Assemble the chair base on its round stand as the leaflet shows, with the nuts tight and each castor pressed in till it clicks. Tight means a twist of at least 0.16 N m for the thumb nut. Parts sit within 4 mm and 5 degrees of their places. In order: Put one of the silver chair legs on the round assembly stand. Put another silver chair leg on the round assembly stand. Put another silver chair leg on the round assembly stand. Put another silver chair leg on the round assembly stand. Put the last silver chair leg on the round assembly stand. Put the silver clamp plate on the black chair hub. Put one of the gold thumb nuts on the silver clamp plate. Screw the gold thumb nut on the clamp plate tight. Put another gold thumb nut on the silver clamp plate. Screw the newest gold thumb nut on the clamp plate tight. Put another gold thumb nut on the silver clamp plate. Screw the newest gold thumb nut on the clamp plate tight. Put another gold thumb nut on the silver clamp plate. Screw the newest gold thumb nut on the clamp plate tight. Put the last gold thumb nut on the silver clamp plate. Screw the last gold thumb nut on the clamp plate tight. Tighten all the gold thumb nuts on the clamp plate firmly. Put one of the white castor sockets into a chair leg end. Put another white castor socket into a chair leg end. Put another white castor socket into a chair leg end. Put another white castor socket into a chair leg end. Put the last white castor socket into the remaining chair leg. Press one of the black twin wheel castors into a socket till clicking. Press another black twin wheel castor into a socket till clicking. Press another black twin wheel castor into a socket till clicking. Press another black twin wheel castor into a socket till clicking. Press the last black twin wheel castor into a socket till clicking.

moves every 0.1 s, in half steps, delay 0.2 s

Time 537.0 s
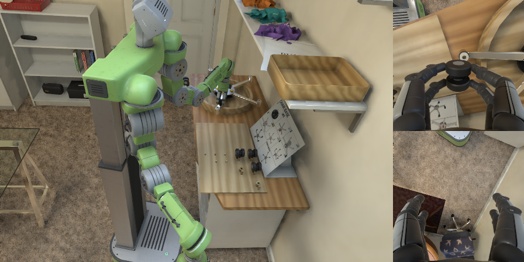C540 R509746350500600500593500536126t518426647i518574647m482574647r482426647e474701416 L559751626500600500527500596042t518529646i518470646m482470646r482529646e510709570

hold
hold
L497498497
L499498496
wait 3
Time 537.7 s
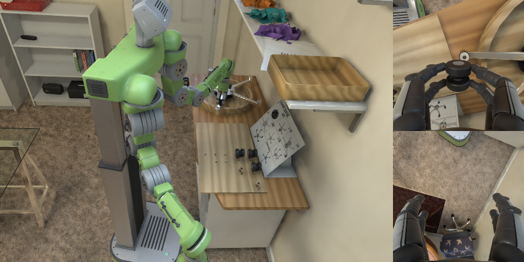C540 R509746350500600500593500536126t518426647i518574647m482574647r482426647e474701416 L559751625500600500527500596042t518529646i518470646m482470646r482529646e510709569

L480504503
L468508507500498500500
L475506506
hold
L496500499
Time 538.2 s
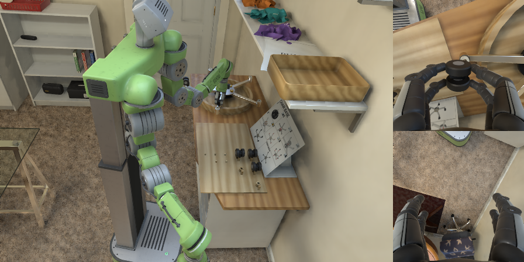C540 R509746350500600500593500536126t518426647i518574647m482574647r482426647e474701416 L555753626500600500526500597042t518529646i518470646m482470646r482529646e508710569

hold
hold
hold
L497502500
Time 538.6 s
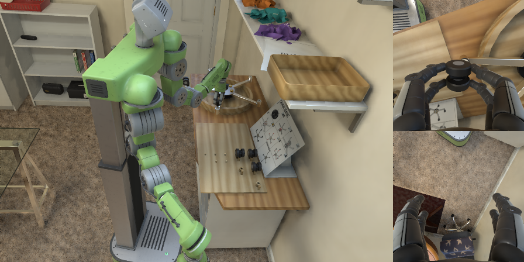C540 R509746350500600500593500536126t518426647i518574647m482574647r482426647e474701416 L555753626500600500526500597042t518529646i518470646m482470646r482529646e507710569

L499506501
L499508501
L499508501
L499506499i499544477m499544478r499457479
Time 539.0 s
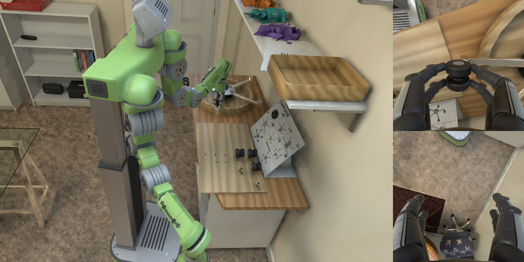C540 R509746350500600500593500536126t518426647i518574647m482574647r482426647e474701416 L555755627500600500526500597042t518529646i518470646m482470646r482529646e507710569

Li499544477m499544478r499457479
Li499544477m499544478r499457479
Li499545478m499544478r499457479
L497498500i499545478m499545478r499457479
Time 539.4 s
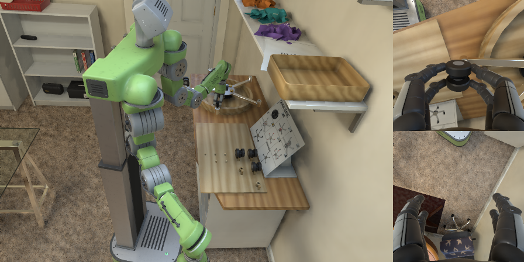C540 R509746350500600500593500536126t518426647i518574647m482574647r482426647e474701416 L555756627500600500526500597042t518529646i518470646m482470646r482529646e507711569

L497510500i499545478m499545478r499457479
L497522500i499545478m499545478r499457479
L499524499i499545478m499545478r499457479
L499520499i499545478m499545478r499457479
L499526499t501470489i499545478m499545478r499457479
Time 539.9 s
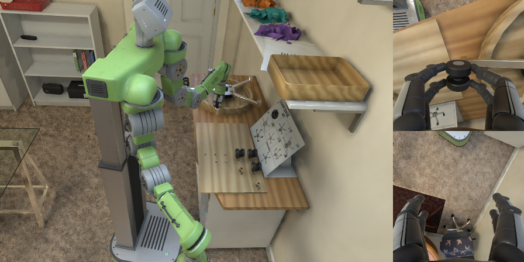C540 R509746350500600500593500536126t518426647i518574647m482574647r482426647e474701416 L555758627500600500526500597042t518529646i518470646m482470646r482529646e507712568

L499532499i499545478m499545478r499457479
L499532499497500500500t500469487
hold
hold
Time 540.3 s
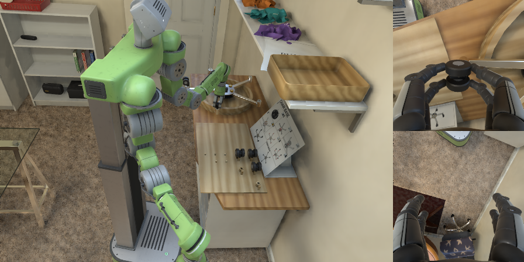C540 R509747349500600500593500536126t518426647i518574647m482574647r482426647e474701416 L555759627501600501526498597042t519528646i518470646m482470646r482529646e507712568

L497524500t500476491i500536486m500536486r500466486
L497516500t500492498i500513497m500513497r500488497
L499506499t500501500i500500501m500500501r500500501
L499498499t500502500i500499500m500499500r500501500
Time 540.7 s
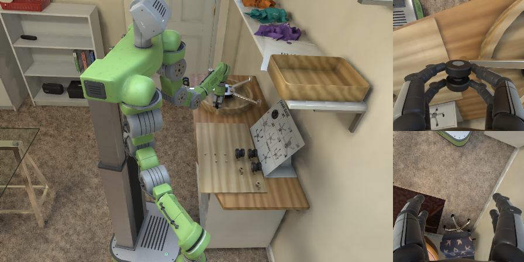C540 R509747349500600500593500536126t518426647i518574647m482574647r482426647e474701416 L555759627501600501526499597043t519528645i518470646m482470646r482529646e507712568

L499498499t500502500i500499500m500499500r500501500
L499498499t500502500i500499500m500499500r500501500
L497496497t500505500i500496500m500495500r500506500
L497490497t500507501i500493500m500493500r500509500
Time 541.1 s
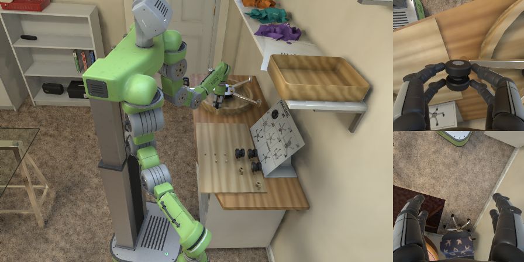C540 R509746350500600500593500536126t518426647i518574647m482574647r482426647e474701416 L555759627500600500526500597048t519531646i518467646m482467647r482531646e507712568

L497472500i500494500m500494500
L500454497500502500500m500497500r500504500
L507444479500514500500i500499500
L516444455500530500500
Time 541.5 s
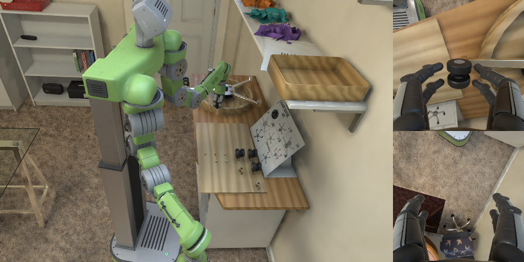C540 R509746350500600500593500536126t518426647i518574647m482574647r482426647e474701416 L555754627501600500526500596060t519538646i518461646m482461647r482539646e507710569

L529464425500552500500
L540486396499568501500
L545498385499576501500
L547500383500580500500
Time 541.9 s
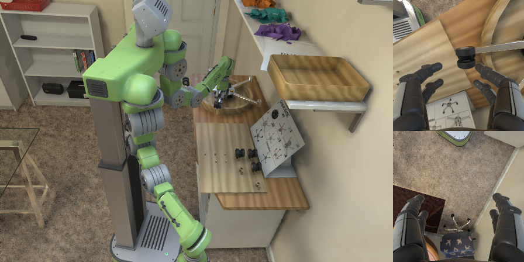C540 R509746350500600500593500536126t518426647i518574647m482574647r482426647e474701416 L560745614501600500553499585061t519538646i518461646m482461647r482539646e508707561

L545500385499582499500
L544500386497582500500
L544500386499584501500
L544498386499586499500
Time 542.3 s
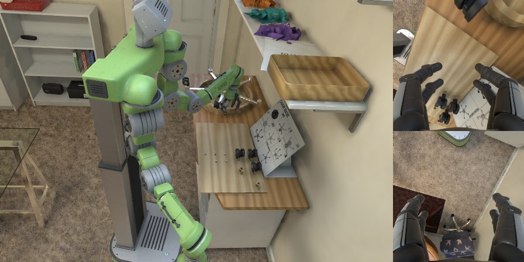C540 R509746350500600500593500536126t518426647i518574647m482574647r482426647e474701416 L570745589500600500592500540061t519538646i518461646m482461647r482539646e507706550

L544500386499586499500
L544500386499584499500
L545498385499584499500
L547498386499584499500
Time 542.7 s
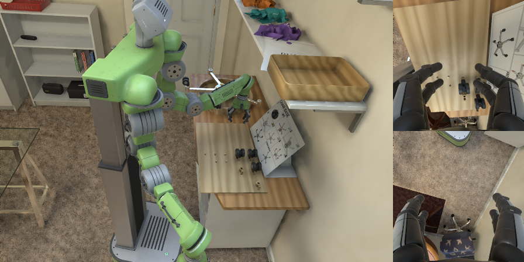C540 R509746350500600500593500536126t518426647i518574647m482574647r482426647e474701416 L580745564500600501597500476061t519538646i518461646m482461647r482539646e510704543

L545498388499580499500
L544498386497576500500
L541500386497574500500
L541502389499572499500
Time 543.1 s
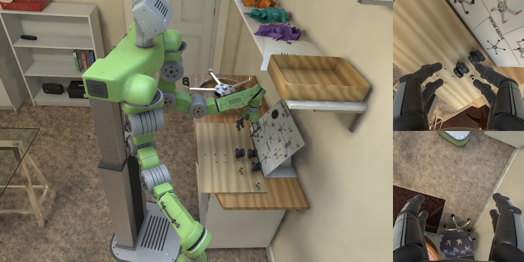C540 R509746350500600500593500536126t518426647i518574647m482574647r482426647e474701416 L591745539500600501565501424061t519538646i518461646m482461647r482539646e517701535

Re501502499 L537518399497564497500e534476463
L532534413497552497500e528488466
Re501502499 L522554440497536497500e521514476
L512568464497522497500
